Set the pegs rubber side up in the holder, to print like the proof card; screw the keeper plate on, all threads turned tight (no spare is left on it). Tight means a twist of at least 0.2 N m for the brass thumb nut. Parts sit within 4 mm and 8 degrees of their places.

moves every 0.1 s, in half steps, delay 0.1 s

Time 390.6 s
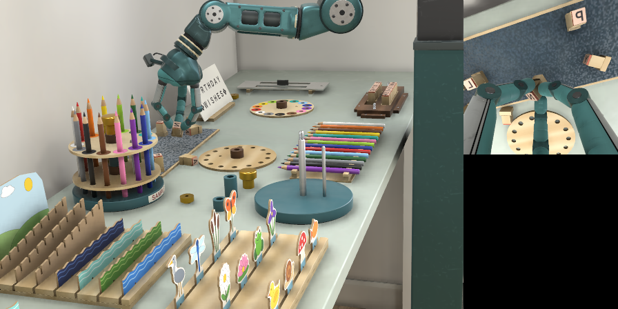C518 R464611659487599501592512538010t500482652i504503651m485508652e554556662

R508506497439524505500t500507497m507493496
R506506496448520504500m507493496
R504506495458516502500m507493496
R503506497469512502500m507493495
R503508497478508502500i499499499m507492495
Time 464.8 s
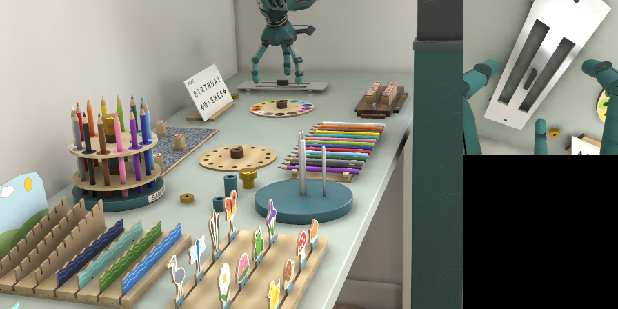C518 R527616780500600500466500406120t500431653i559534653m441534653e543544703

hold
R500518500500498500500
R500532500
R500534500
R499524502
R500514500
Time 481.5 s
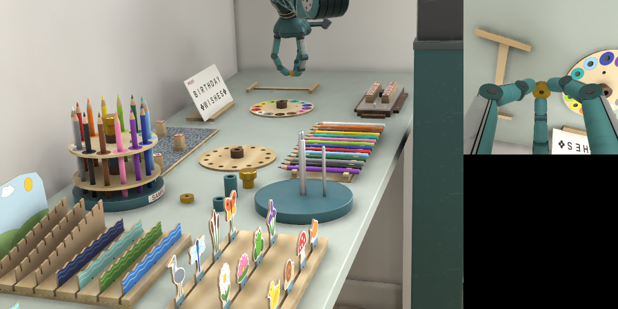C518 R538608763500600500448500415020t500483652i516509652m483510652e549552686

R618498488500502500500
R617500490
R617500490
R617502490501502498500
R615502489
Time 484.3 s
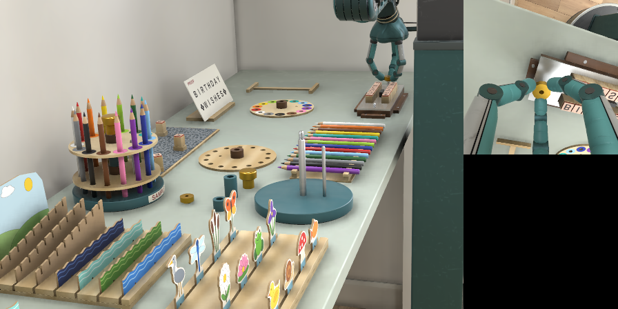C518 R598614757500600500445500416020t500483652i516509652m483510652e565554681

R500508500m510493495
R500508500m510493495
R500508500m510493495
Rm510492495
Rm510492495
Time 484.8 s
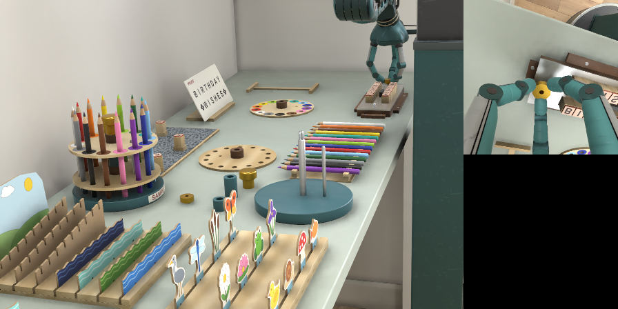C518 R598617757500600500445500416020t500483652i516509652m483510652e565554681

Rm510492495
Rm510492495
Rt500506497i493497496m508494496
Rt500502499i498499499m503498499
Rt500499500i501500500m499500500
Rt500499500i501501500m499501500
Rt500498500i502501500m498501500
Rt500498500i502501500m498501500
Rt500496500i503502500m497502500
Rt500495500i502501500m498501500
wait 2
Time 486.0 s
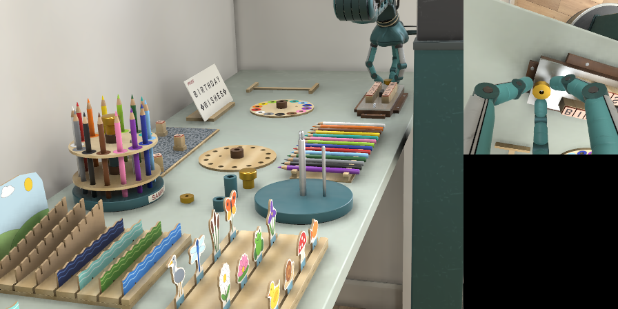C518 R598617757500600500445500416028t500479652i520511652m480512652e565554681

hold
R498494499
R498486499497500501500i501500500
R498482499
R500484500
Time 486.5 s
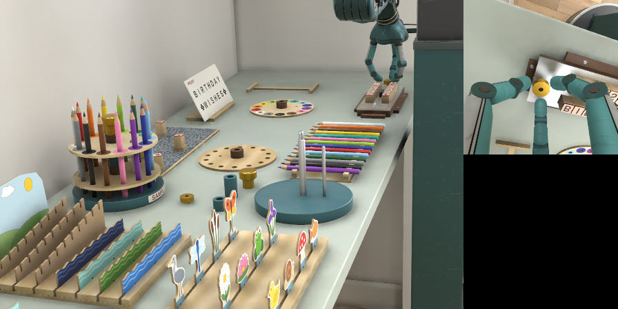C518 R598615757500600499445499416031t500476652i521512652m479512652e565554681

R500490500
hold
hold
hold
R500502500500498500500t500505500i496498500m504498500
R500504500500494500500
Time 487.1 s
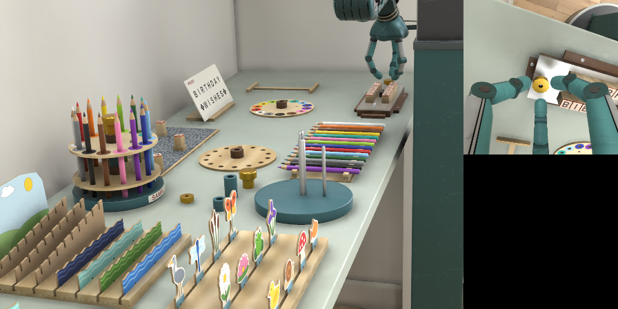C518 R598613757500600499446499416032t500476652i521512652m479512652e565554681

R500502500500492500500m504498500
R500500500500494500500t500504500i496498500m504497500
R500500500t500501499i499499499m502499499
Rt500505498i494497497m506496497
Rt500499500i501500500m501500500
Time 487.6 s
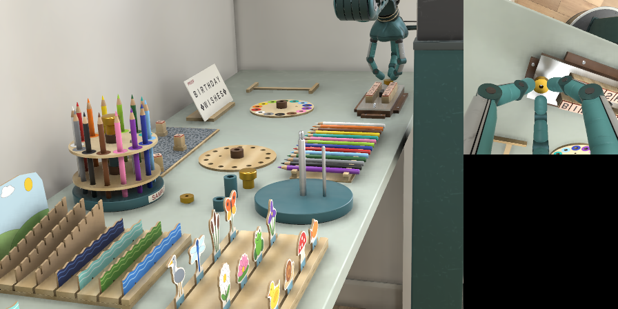C518 R598614757500600499449499414019t500482652i516509652m484509652e565554681

Rt500503500i497498500m504498499
R500502500t500504498i494497498m506497497
R500508500t500508497i491495496m509495495
R500512500500506500500t500498501i502501501m498501501
R500510500500538500500t500499501i501500501m499501501
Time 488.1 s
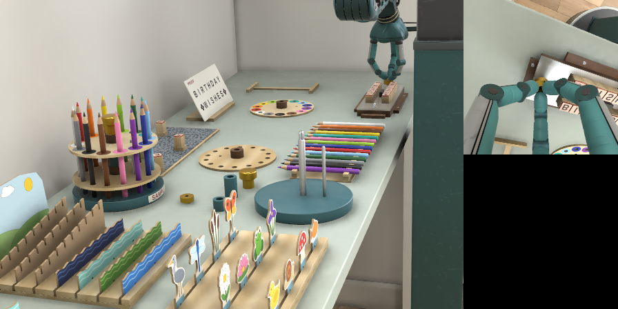C518 R598614757500600499449499414006t500488650i510506649m491505649e565554681

R499506497500574500500t500494503i506503504m493504504
R498506499498600499500i507504504m493504504
R498506499498614499500i508505505m492505505
R497508501498622499500i509505505m491505505
R497508501499626497500i509505505m491505505
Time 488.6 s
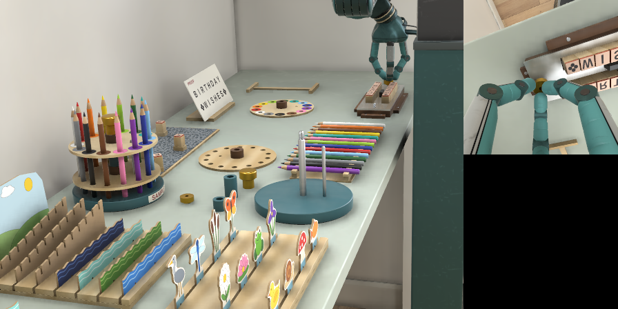C518 R598615757499600500404499472010t500483652i510506650m490506650e565552687

R497508501498626499500i510506505m490506505
R497510501498626499500t500501500i511506506m489506506
R497510501498624499500i511507506m489507506
R497510501498626499500i512507506m488507506
R497504503497572501500i512507506m487507506
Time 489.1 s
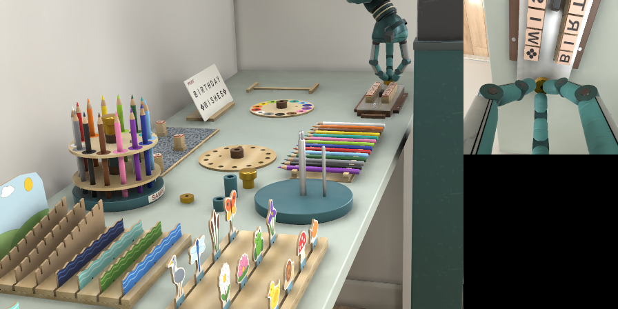C518 R598615757500600500433500574011t500484652i511506651m489506651e569543706

R497494503497478501500i513508506m487508506
R497492503499406502500m496503501
R495496496500380500500i508505503m505497497
R498498495500376500500i495497498m508496497
R500500496500376500500i492495496m506496497
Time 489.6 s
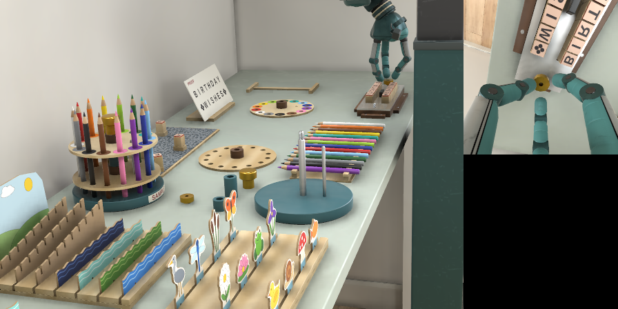C518 R598614757499600499408500539027t500484653i523513657m481511654e568545703

R501502498502376501500
R501502498502378501500
R500500500502380501500i498499499
R502500501503390499500
R503502499503404499500
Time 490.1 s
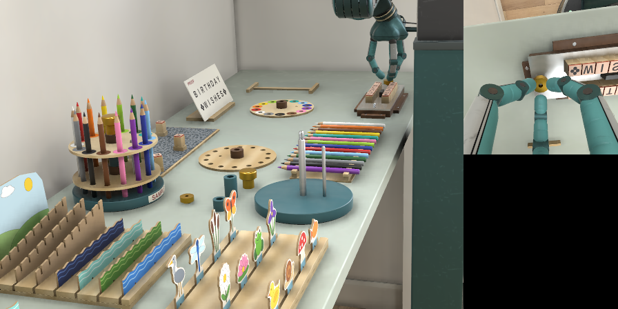C518 R598614757499600499423498436017t500484653i515509653m485508652e565553685

R503508499503442499500
R502514501500486500500
R500514500498540499500
R498506499498578499500
R498506499500602500500t500499500
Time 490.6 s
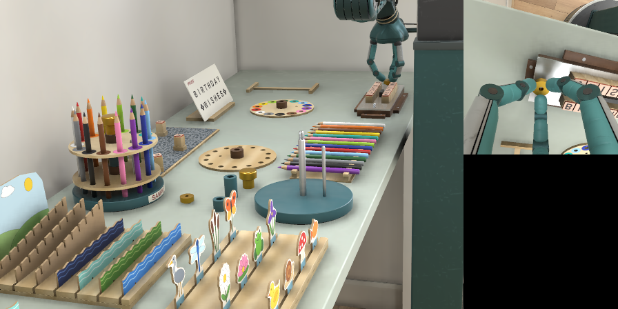C518 R598615757500600499434499425017t500484652i515509652m486508652e565553682

R500506500500618500500m500500501
R500506500498624499500
R500506500498626499500
R500504500499626497500
R500504500496626498500i499499500
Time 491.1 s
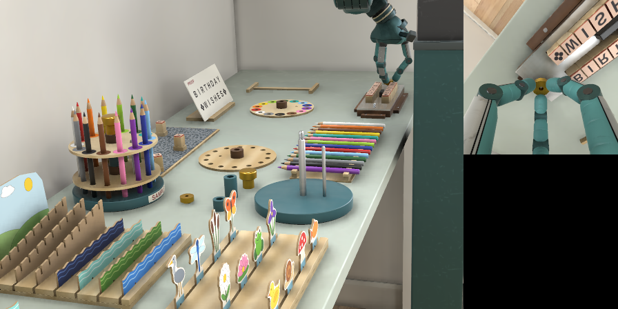C518 R598615757499600501400499507017t500483652i515509652m486508652e566549695

R499506502496626498500
R500504500496626498500
R500496500498566499500
R502486501498470499500t500501500i498499500
R500486500498402499500m499500500
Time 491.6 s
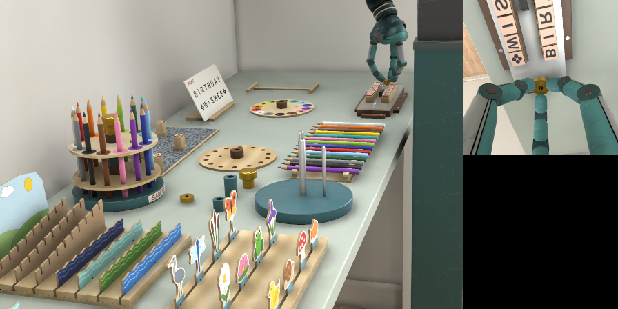C518 R598615757499600500446499584018t500482653i515509653m486508653e572539711

R499494497498378499500i499500500
R498500495500376500500
R500500496500376500500
R501500498500376500500
R502502501502378501500
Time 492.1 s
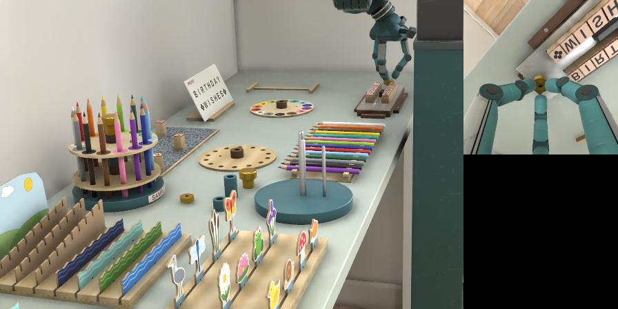C518 R598614757499600499400499504016t500483652i514508652m485509653e565549694

R500502500502382501500
R501500498502390501500
R501502498503408499500
R503510499503446499500
R503516499500492500500
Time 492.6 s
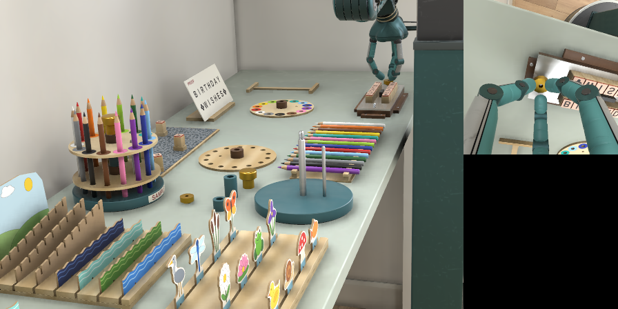C518 R598614757500600500447500415016t500483652i514508652m485509653e565553681

R500512500498544499500
R498508499498580499500i501501501m501500500
R497508501500604500500i502501501
R499508502500618500500
R499508502498626499500i502501501
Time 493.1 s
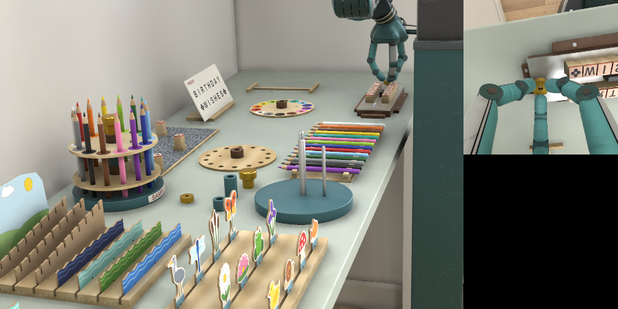C518 R598615757499600500410499456016t500483652i514508652m486508652e565553685

R500506500498628499500i502501501
R500506500499626497500
R502506501497626497500
R502506501496626498500
R503504499496624498500
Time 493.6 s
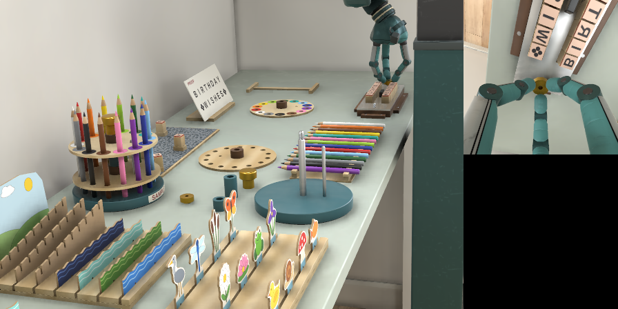C518 R598615757499600501421499561018t500483653i516509653m486508652e568545703

R501496498496556498500
R499484497498462499500
R498486499500398500500t500501500i499499500
R498494495500378500500
R500500496498376499500i499499500
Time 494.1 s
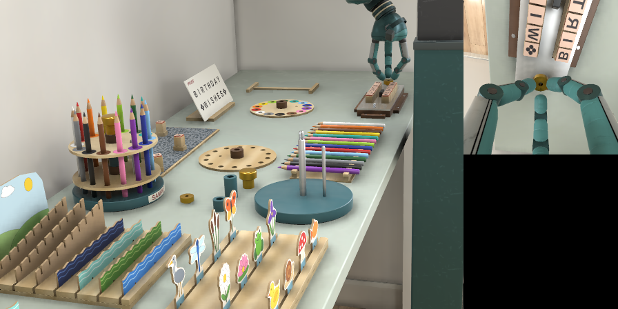C518 R598614758499600500416499554018t500483652i516509653m486508653e569543706

R502502496500378500500
R503502499500376500500
R501500498500376500500
R500500500503382499500
R501500498502392501500
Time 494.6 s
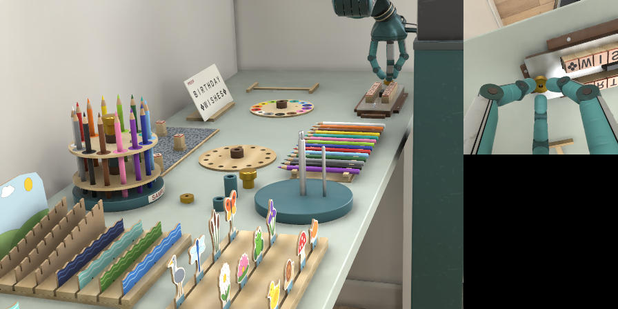C518 R598614757499600498409499458017t500484652i515509653m486508653e565552687

R503500499503412499500
R502498501503450499500
R502500501
hold
hold
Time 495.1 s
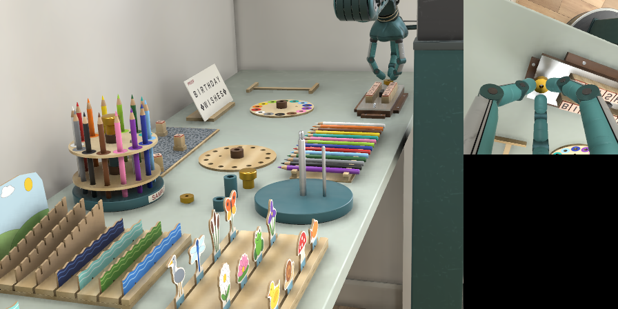C518 R598614757500600500450500413017t500484652i515509653m486508653e565554681

hold
hold
R499500497
R499502497
hold
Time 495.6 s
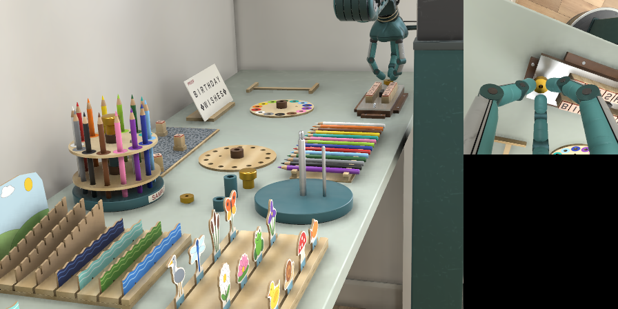C518 R598614757500600500450500414017t500484652i515509653m486508653e565554680

hold
hold
R501508498
R501514498500506500500
R500514500499540502500
R498508499497576501500
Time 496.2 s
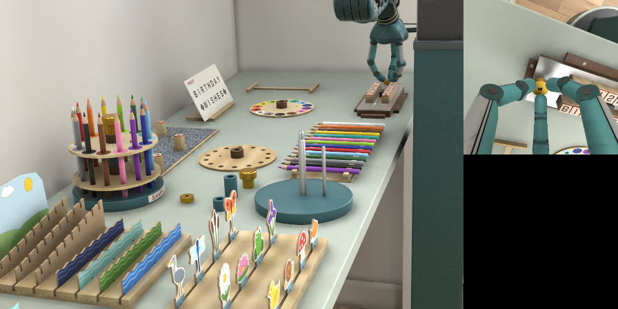C518 R598615757500600500446500416017t500484652i515509653m486508652e565554680

R498508499498600499500t500499500
R500508500498614499500i500500499
R500506500498622499500
R500506500498626499500i499500499
R502506501496626498500
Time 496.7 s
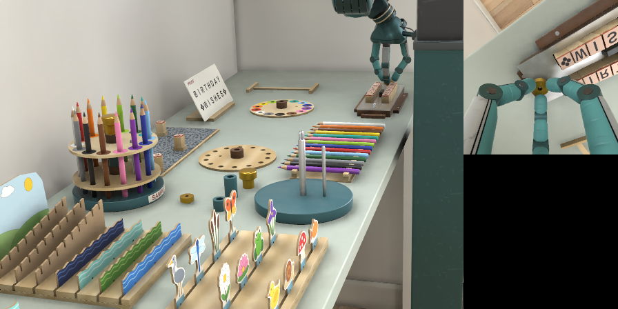C518 R598615757499600500401499483017t500483652i515509652m486508652e565551690

R502506501496626498500m499501501
R500506500496626498500
R501506498498626499500t500500501
R501498498498572499500i498499500
R501488498497478501500
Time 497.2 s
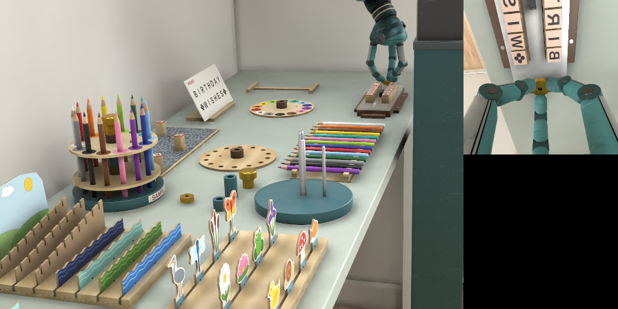C518 R598615757500600501449500586018t500484652i515509652m485508652e571540710

R500486500499406502500t500499501
R499492497500378500500
R500500496500376500500i501500500
R499502497500376500500t500500499
R500500500500376500500
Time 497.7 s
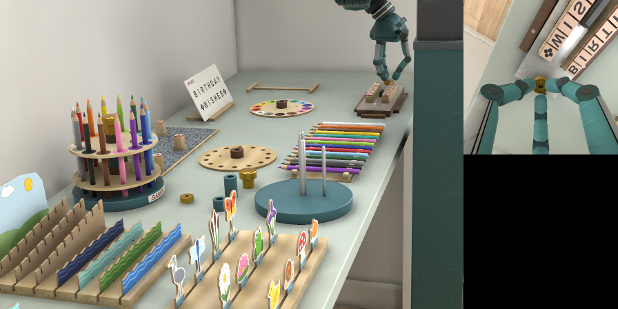C518 R598614757499600500404499528017t500483653i514508652m485509653e566547698

R500500500500376500500
R501500498502382501500
R501500498502388501500
R501502498503404499500
R502510501503442499500
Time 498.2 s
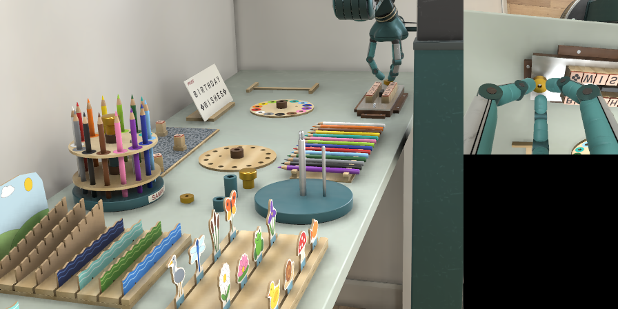C518 R598614757500600499436499423018t500483652i515508652m485509653e565553682

R502516501500488500500
R500512500500540500500
R501506498500578500500
R501506498498602499500m501500499
R500506500498616499500t500501500
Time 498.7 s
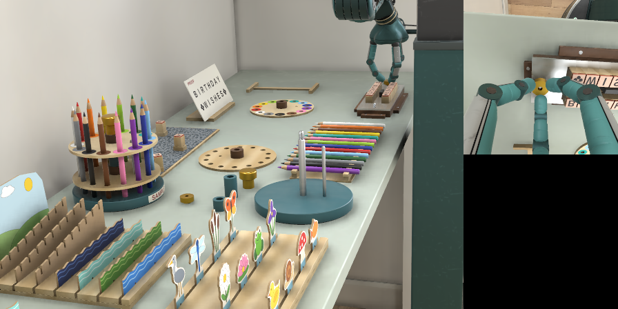C518 R598615757499600500422500437018t500483652i515508652m485509653e564553682

R500506500498624499500
R501506498498628499500i498499500m501499500
R501504498496628498500t500504498i494496497m505497498
R501504498496626498500t500505498i492496496m507496497
R501506498496626498500
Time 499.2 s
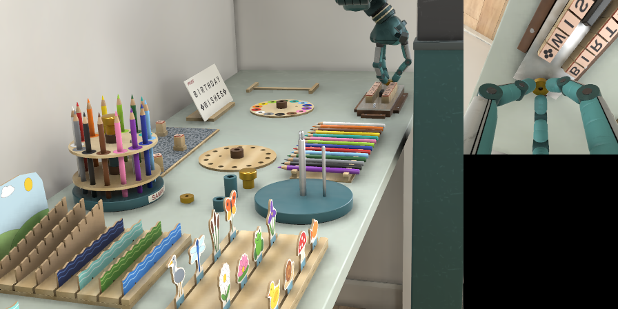C518 R598616757499600501408499540016t500483652i514508652m486508652e566547699

R501504498496626498500
R501496498496564498500
R501486498498470499500
R499486497500402500500
R500492496500380500500t500497502i502501502m497502502
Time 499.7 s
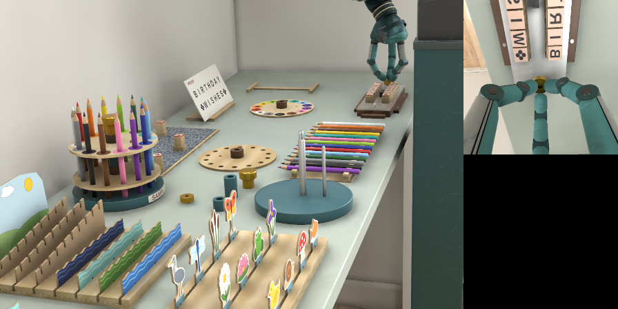C518 R598614757499600500431499573008t500487651i510506650m490506650e570541709

R500500494498376499500t500496502
R500502496500376500500
R500502500500376500500
R502502501500378500500
R502500501503384499500
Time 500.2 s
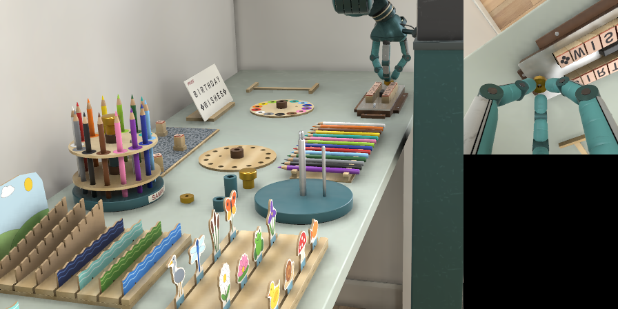C518 R598614757499600499404499471016t500484652i514508653m486508652e565551690

R501500498503392499500
R501500498503408499500
R503508499502444501500
R502516501500488500500
R500514500500540500500
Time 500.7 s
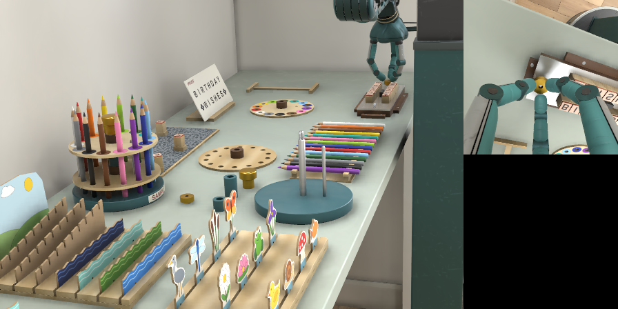C518 R598615757500600500449500414016t500483652i514508653m486508652e565554680

R498508499500578500500i501500500
R498508499500604500500
R498508499498618499500
R498508499498624499500
R500506500498626499500
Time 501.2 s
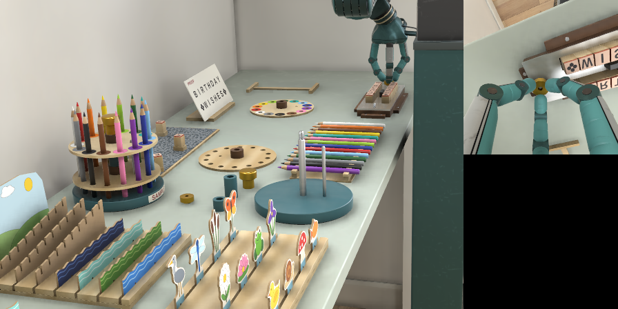C518 R598615757499600500403499474016t500483652i514508652m486508652e565552687

R500506500498626499500
R500506500498626499500
R500506500498628499500i501501501
R500506500496626498500
R500498500496564498500
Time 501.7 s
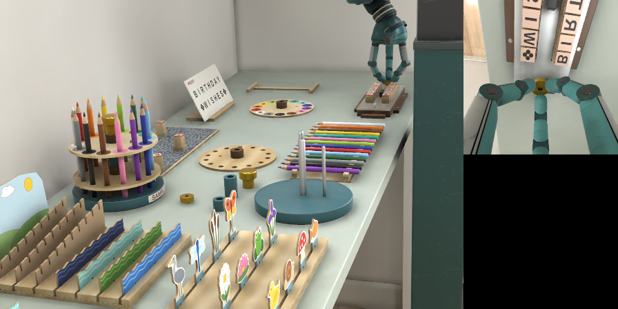C518 R598616757499600501434499575016t500483652i514508652m486508652e569543706

R500488500498470499500
R500486500498402499500
R499494497498380499500
R500500496500376500500
R500502496500376500500i499500500
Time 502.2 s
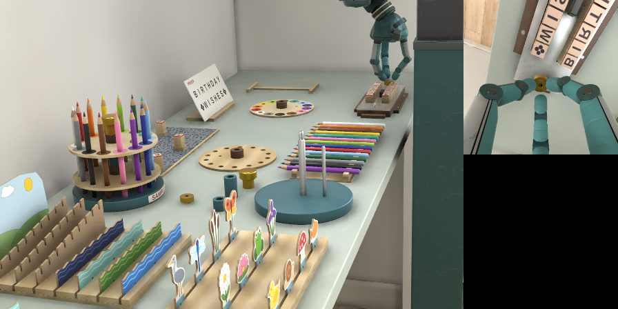C518 R598614757499600499407499536017t500483652i515509653m486508652e567545702

R501500498500376500500
R501500498500378500500
R501500498502384501500
R501500498503392499500
R503500499503408499500
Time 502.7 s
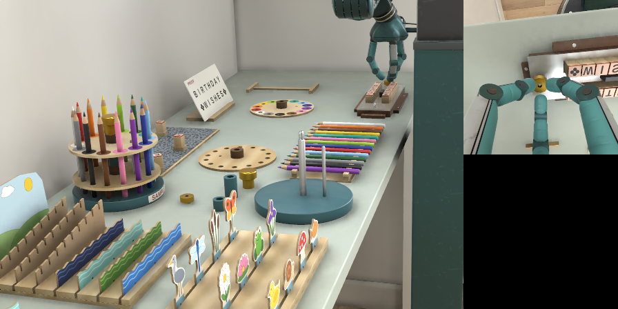C518 R598614757499600499424498435017t500483652i514508653m486508652e564553684

R502500501503444499500
hold
hold
hold
R501508498
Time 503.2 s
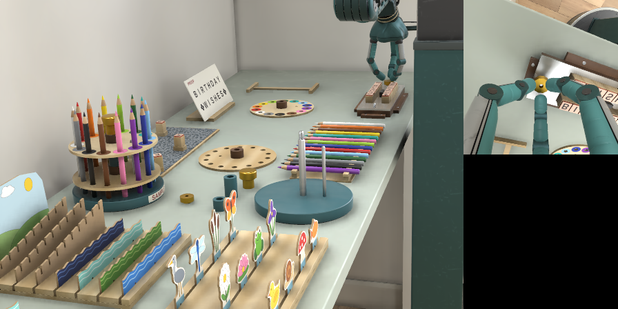C518 R598614757500600500450500414017t500483652i514508653m486508652e565554680

R501516498500506500500
R499514497497538501500
R499508497497574501500
R500508500498600499500
R500508500498616499500
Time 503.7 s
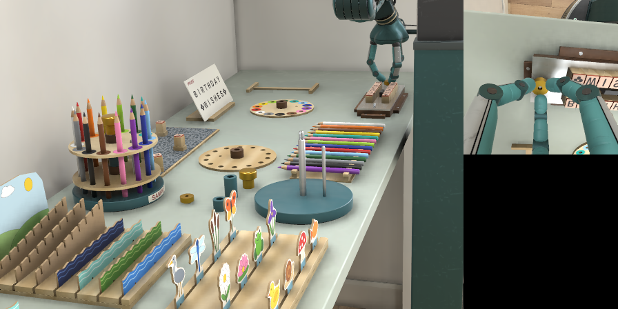C518 R598616757499600500423499436017t500483653i514508653m486508652e565553682

R500506500498624499500
R500506500499626497500i500500499
R500506500496626498500t500501500
R501506498496626498500
R501506498498626499500m499501501
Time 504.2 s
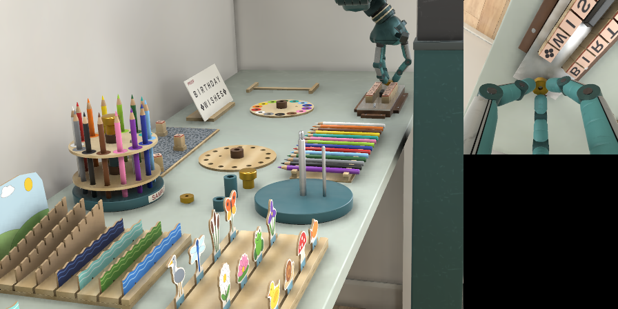C518 R598616757499600500407499538017t500483653i515509652m486508652e566547698

R499506497498626499500
R499498497497572501500i499499500
R498488499497478501500m499501501
R498486499497406501500t500501500
R497492497500380500500
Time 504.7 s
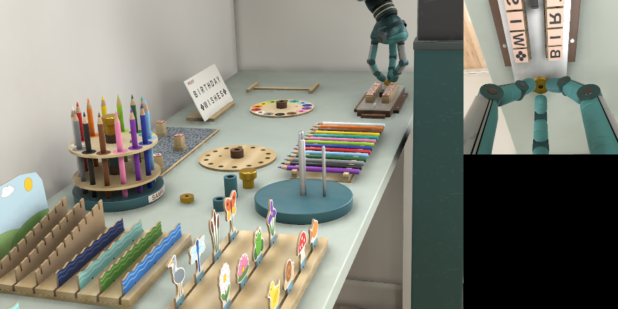C518 R598615757499600500433500574017t500484653i514508652m485509653e571541709

R500500496500376500500m501500500
R500502496500376500500t500499500
R500500500500378500500
R500502500502376501500
R500500500502382501500
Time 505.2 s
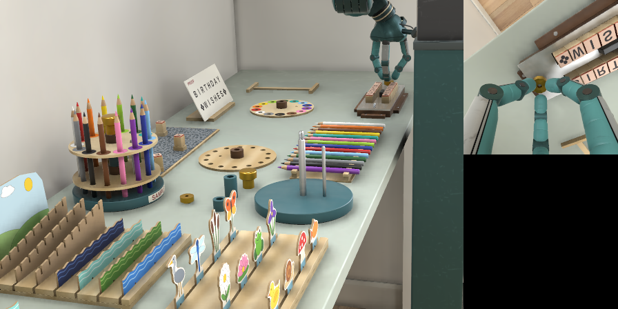C518 R598614757499600499404499474017t500483653i514508652m485508653e565551691

R501500498503392499500
R503500499503406499500
R503508499503440499500
R502514501500482500500
R501516498497534501500
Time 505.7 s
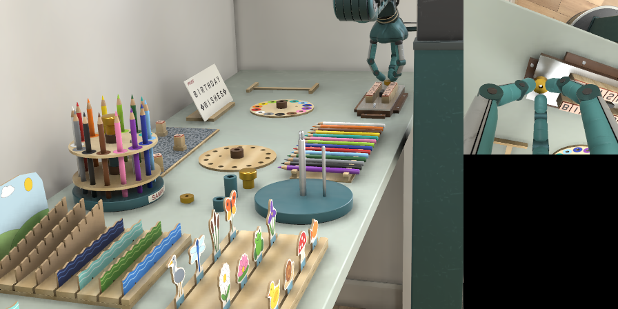C518 R598615757500600500449500414017t500483653i514508652m486508653e565554680

R500508500500576500500
R498506499500602500500
R498506499498616499500i501500501m500500499
R498508499498624499500t500501500
R500506500498626499500
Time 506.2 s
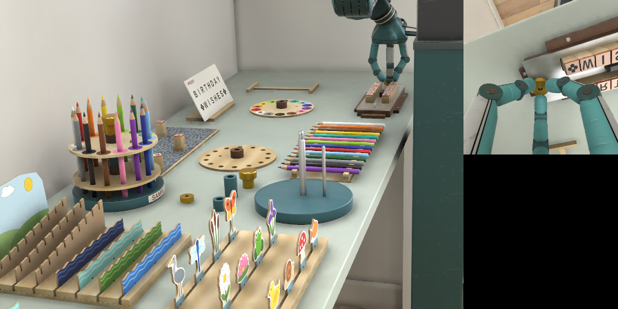C518 R598616757499600500408499462017t500483652i514508652m485508653e565552687

R500506500498626499500
R500506500496626498500
R499506502496628498500m501499500
R500506500498626499500i501501502
R500498500498572499500
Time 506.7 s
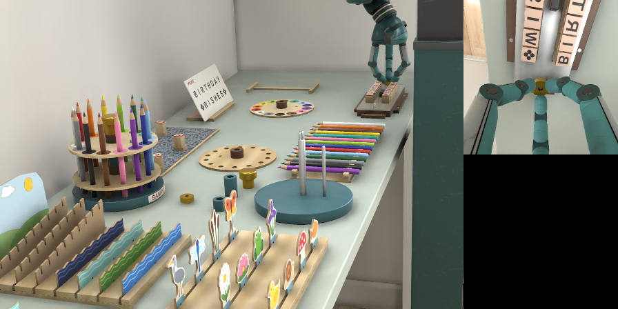C518 R598616757499600500425499566017t500483652i514508652m485509652e569543706

R500488500498478499500
R500486500498408499500m501499500
R499494497499382497500
R500500496501376498500i499500499m500500501
R500502496500376500500m499500500
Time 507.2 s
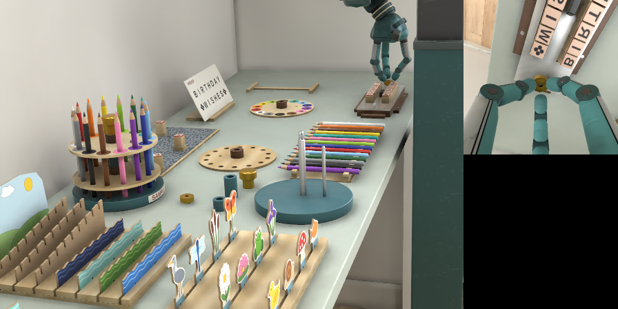C518 R598614757500600500408500539017t500484652i515509654m486508652e568545703

R501500498500376500500
R500500500500378500500
R500500500502382501500
R501500498502392501500
R503502499503404499500
